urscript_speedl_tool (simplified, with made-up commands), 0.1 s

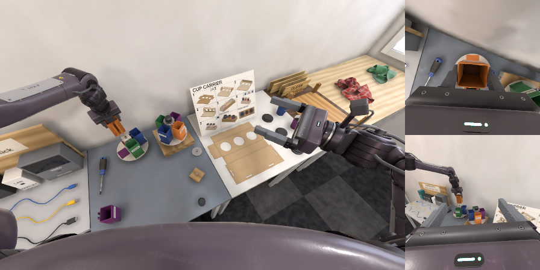R 172 295 276, -84 7 54, 54 -4 84, 110. L -440 571 483, -20 95 22, 74 0 67, 55. Base. Camera 790, 0 81 58, 100 0 0

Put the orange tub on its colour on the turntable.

right: speedl(in_tool([0.000, 0.000, 0.000, 0.00, 0.00, 0.00]), a=5)
right: rq_move(0)
left: speedl(in_tool([0.006, 0.015, 0.056, 0.04, 0.04, -0.15]), a=5)
left: rq_move(157)
set_base([0.000, 0.000, 0.00])
